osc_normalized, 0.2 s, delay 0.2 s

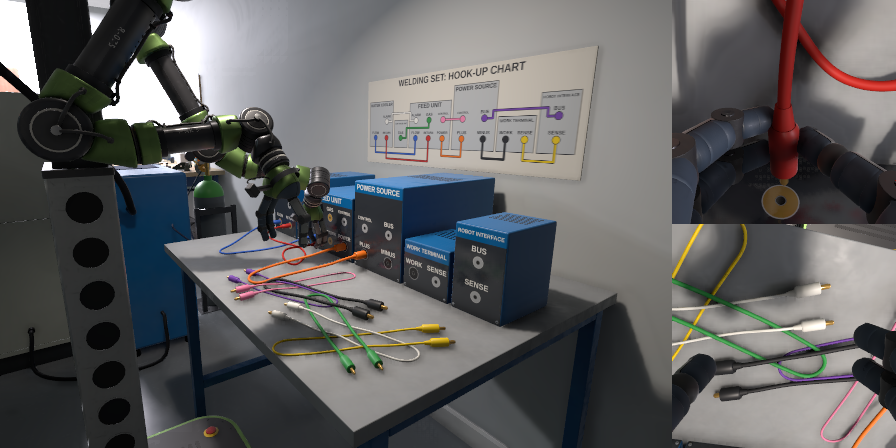R 234 -290 1009, 6 2 -100, -30 95 0, 84, tips 0 -51 146, 12 50 147, -12 50 147. L 555 100 854, 15 0 -99, 0 100 0, 10, tips 0 14 144, 12 -13 146, -12 -13 146. Base. Camera -149 -1044 1230, 55 80 -22, 82 -57 0

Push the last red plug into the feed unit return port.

[0.000, 0.000, 0.000, 0.000, 0.000, 0.000, -0.34, 0.000, 0.000, 0.000, 0.000, 0.000, 0.000, 0.000, 0.000, 0.000, 0.018, 0.007, 0.001, 0.005, -0.016, -0.043, 1.00, 0.000, 0.000, 0.000, 0.000, 0.000, 0.000, 0.000, 0.000, 0.000, 0.000, 0.000, 0.000]
